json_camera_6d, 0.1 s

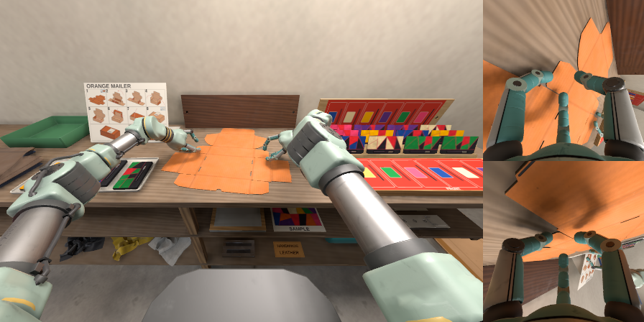R 126 -33 731, -62 44 65, -77 -15 -63, 40, tips 0 -28 147, 24 14 147, -24 14 147. L -226 -72 779, 45 19 88, 15 -98 13, 40, tips 0 28 147, 24 -14 147, -24 -14 147. Base. Head 0 37. Camera 451, 0 -79 -61
{"right": {"position": [0.126, -0.033, 0.731], "rotation": [0.178, 0.887, -0.426, -0.765, -0.148, -0.627], "gripper": 0.040, "thumb": [0.000, -0.028, 0.147], "index": [0.024, 0.014, 0.147], "middle": [-0.024, 0.014, 0.147]}, "left": {"position": [-0.226, -0.072, 0.779], "rotation": [-0.882, -0.070, 0.465, 0.148, -0.980, 0.133], "gripper": 0.040, "thumb": [0.000, 0.028, 0.147], "index": [0.024, -0.014, 0.147], "middle": [-0.024, -0.014, 0.147]}, "base": [0.000, 0.000, 0.000], "head": [0.000, 0.650]}

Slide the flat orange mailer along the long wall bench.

{"right": {"position": [0.118, -0.020, 0.723], "rotation": [0.179, 0.887, -0.426, -0.766, -0.146, -0.625], "gripper": 0.040, "thumb": [0.000, -0.028, 0.147], "index": [0.024, 0.014, 0.147], "middle": [-0.025, 0.014, 0.147]}, "left": {"position": [-0.220, -0.058, 0.768], "rotation": [-0.875, -0.079, 0.478, 0.160, -0.978, 0.132], "gripper": 0.040, "thumb": [0.000, 0.028, 0.147], "index": [0.024, -0.014, 0.147], "middle": [-0.024, -0.014, 0.147]}, "base": [0.000, 0.000, 0.000], "head": [-0.001, 0.650]}
